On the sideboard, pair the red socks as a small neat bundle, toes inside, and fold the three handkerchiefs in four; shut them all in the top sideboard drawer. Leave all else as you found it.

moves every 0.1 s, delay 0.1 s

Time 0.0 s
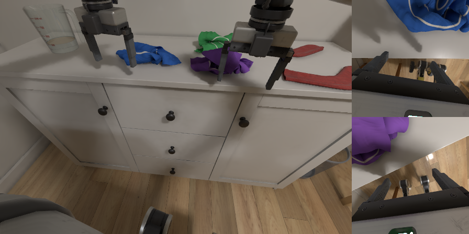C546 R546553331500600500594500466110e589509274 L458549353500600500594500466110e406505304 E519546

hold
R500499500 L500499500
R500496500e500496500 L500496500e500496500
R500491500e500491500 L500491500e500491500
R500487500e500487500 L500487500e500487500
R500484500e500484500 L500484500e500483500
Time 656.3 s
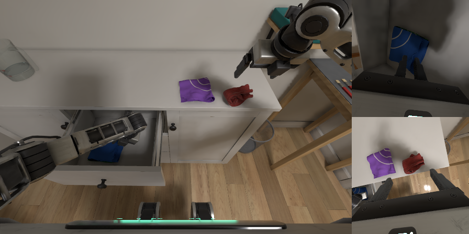C554 R562573340501590543600500496100e614549275 L433653323440580502580560498018e417582277 E500554

L509486499499500495500
L509485499500500495509
L509478498500500493500
L509471498500500491507
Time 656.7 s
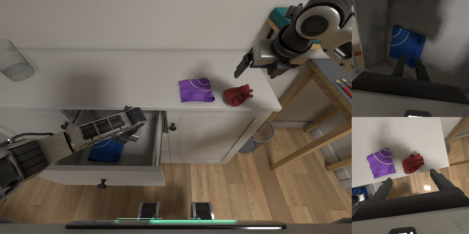C554 R562573340501590543600500496100e614549275 L437647322446584502584554497027e415580277 E500554

L508467498500499490500
L508467498499500490508
L508467498499500491500
L508467498499500491508
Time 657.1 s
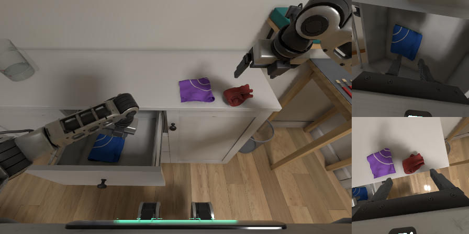C554 R562573340501590543600500496100e614549275 L441633321459591502591541497042e408576276 E500554

L509467499500500490500e488487502
L508469499500500491500e486482505
L505481499500500494500e491486505
hold
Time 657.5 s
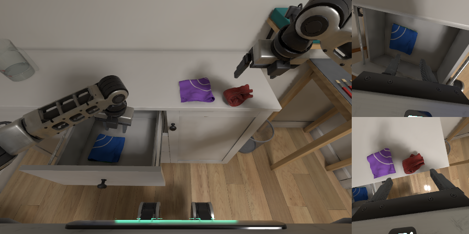C554 R562573340501590543600500496100e614549275 L444619321472596502596528497050e402571277 E500554

hold
hold
L509494501503495496504e499497502
L518488501506490492508e498494503
L522485502508488490500e498496502
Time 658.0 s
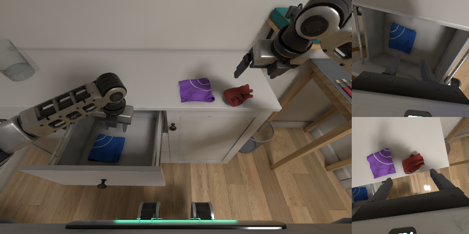C554 R562573340501591543600500496100e614549275 L446618321475597502597525500055e401569278 E500554

L523486502508488489504
L522486502508488489500
L522485502508488489504
L522485502508488490500
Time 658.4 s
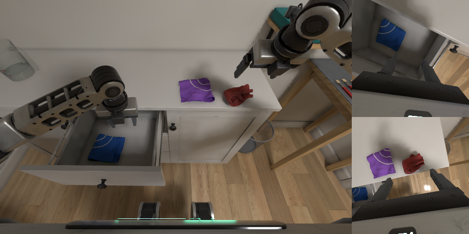C554 R563573340501591543600500496100e614549275 L456612322489599510598509519062e401568278 E500554

L523486502508488490504
L523486502508488489500
L522486503508489489504
L522486502508489490500
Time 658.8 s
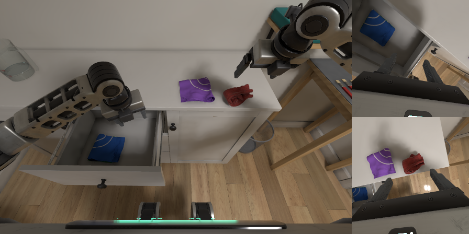C554 R562573340501590543600500496100e614549275 L465605322502598521593490537070e403571277 E500554

L523487503508488490503
L526495505508488489500
L529504508508488489500
L531509510509488489500
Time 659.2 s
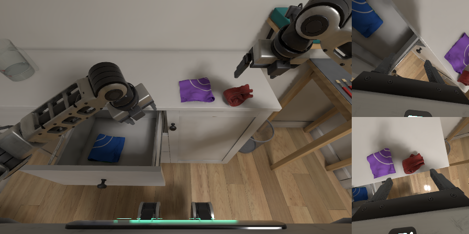C554 R562573340501590543600500496100e614549275 L475601324512593534582471550077e408575277 E500554

L532509510509488489505
L531509510509488489500e520515496
L531509510509488489500e521514495
L531508510508488489500e523515493
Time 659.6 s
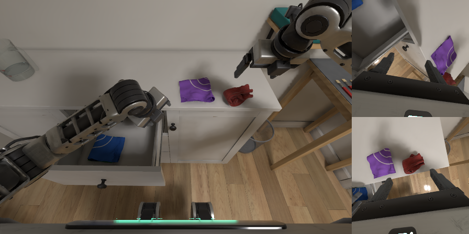C554 R562573340501590543600500496100e614549275 L489604328519586548566452559082e416582275 E500554

L531508509508488489505e526515492
L531509509509487489500e526515491
L531509509509487489500
L531508510509488489500
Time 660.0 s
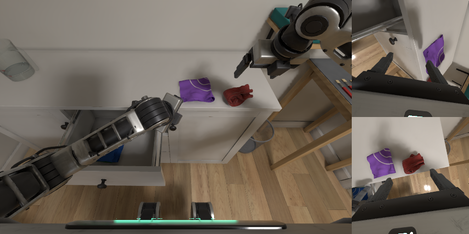C554 R562573340501590543600500496100e614549275 L502608332522575562545436562087e427589272 E500554

L531508510509488490504
L531508510509488490500
L529508509508489490500e529506492
L518505505505493493500
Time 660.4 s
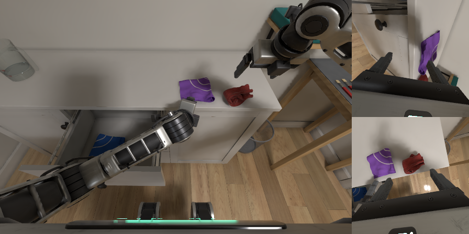C554 R562573340501591543600500496100e614549275 L516612336520563575522423559091e441594267 E500554

hold
hold
hold
L499501511496500501500
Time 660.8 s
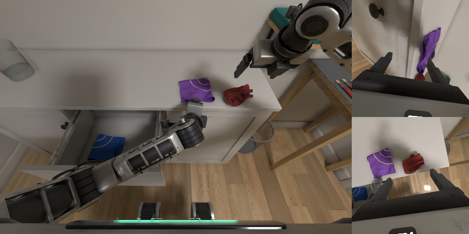C554 R562573340501590543600500496100e614549275 L521613337519559579514419557091e445595265 E500554

L499502521491500502500
L500502525489500503500
L500503522490500503500
L500504513494500501500
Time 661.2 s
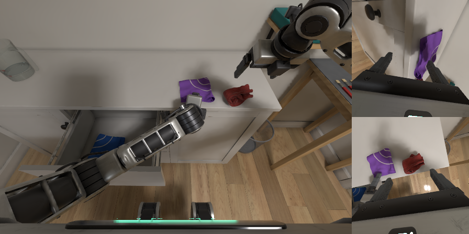C554 R562573340501590543600500496100e614549274 L520614344518567572516426565091e449592271 E500554

L500506505
L499507501
L499507500499500500500e498499502
L500507500
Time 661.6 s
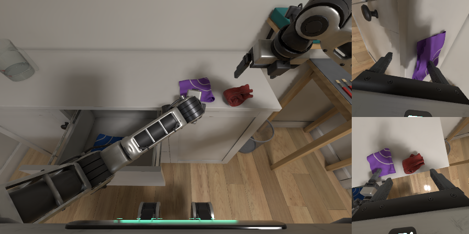C554 R562573340501590543600500496100e614549275 L520616348517571569517429569091e451590273 E500554

L500506501
L500507501
L500507501
L500504500499500501500
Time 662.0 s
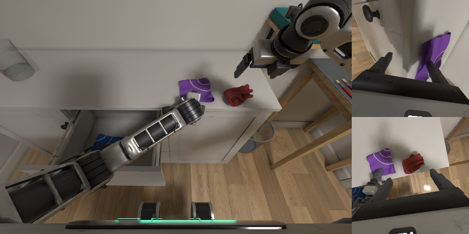C554 R562573340501590543600500496100e614549275 L520619348517571568517430569092e450590273 E500554

hold
hold
hold
L500503497501500500500
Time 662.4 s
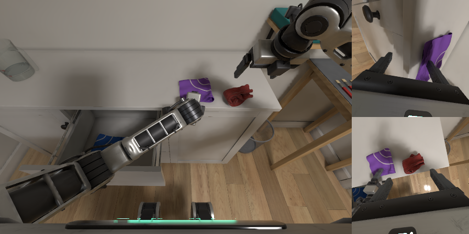C554 R562573340501590543600500496100e614549275 L520619349516571568517430569092e451590273 E500554

L500503493502500499500
L500503492502500499500
L500503492502500500500
L500503492503500500500
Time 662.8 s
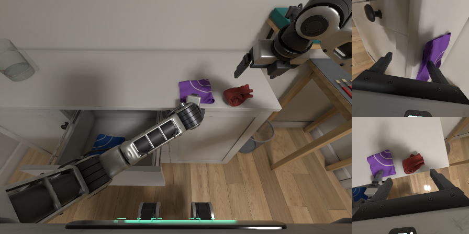C554 R562573340501590543600500496100e614549275 L521620346517569571516427567092e450592271 E500554

L500503492503500499500
L500503492503500499500
L500503492503500500500
L500503492502500500500
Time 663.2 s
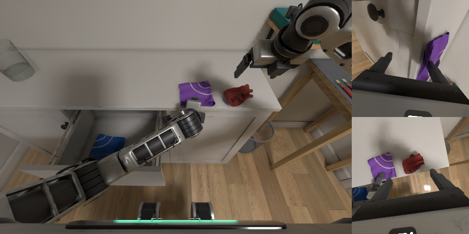C554 R562573340501590543600500496100e614549275 L521620343518564574515423563092e448593268 E500554

L499503492502500499500
L499503492503500499500
L500503492503500500500
L500503492503500500500e495502496
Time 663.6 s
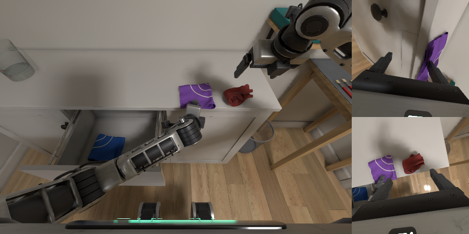C554 R562573340501590543600500496100e614549275 L521621340519560577514420559092e447595265 E500554

L500503492502500499500
L499503493502500499500
L500503493502500500500
L500503495502500500500
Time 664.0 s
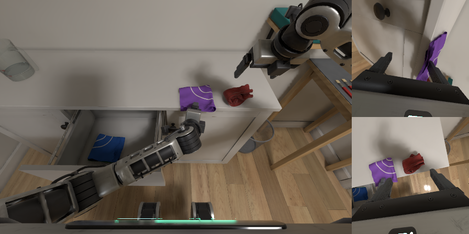C554 R562573340501590543600500496100e614549275 L521621337520556580513417555092e445596263 E500554

hold
hold
hold
L500497503503500499491
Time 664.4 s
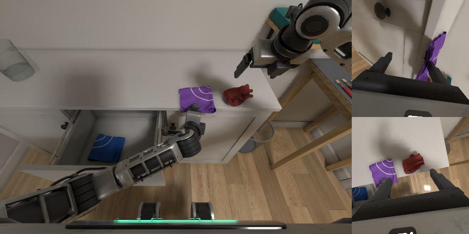C554 R562573340501590543600500496100e614549275 L521621337520555581513416553092e444596262 E500554

L502493506507500498483
L503490508510500498500e503502494
L503490508511500498491e506504489
L503488508511500498500e508505486
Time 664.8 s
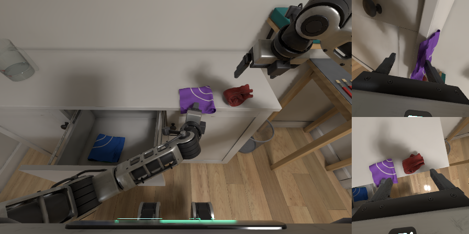C554 R562573340501590543600500496100e614549275 L522618339521545587511411544066e445597261 E500554

L503488507510500497488e509505486
L502490505508500498500e506504488
L500493501507500499488e503503490
L499494499506500499500e500502492
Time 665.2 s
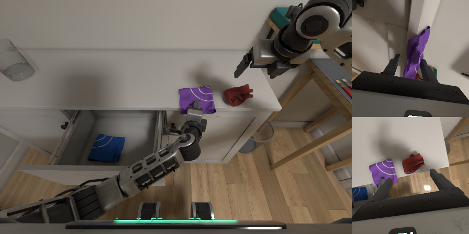C554 R562573340501591543600500496100e614549275 L523613342523532592508405531043e448599255 E500554

L499495499506500498489
L499497499
L500499498502500500489
L500498498
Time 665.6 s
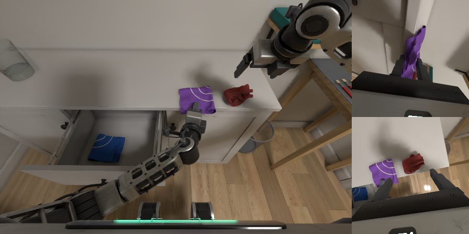C554 R562573340501590543600500496100e614549275 L522612341523526594506403525020e448599252 E500554

L499498498501500500493
L499499499501500499500
L500500499501500499495
L500501499500500500500
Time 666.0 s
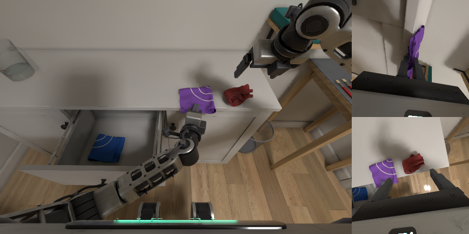C554 R562573340501590543600500496100e614549275 L522611340523524594505403523007e447600252 E500554

L500500498500500500495
hold
L500501499
hold
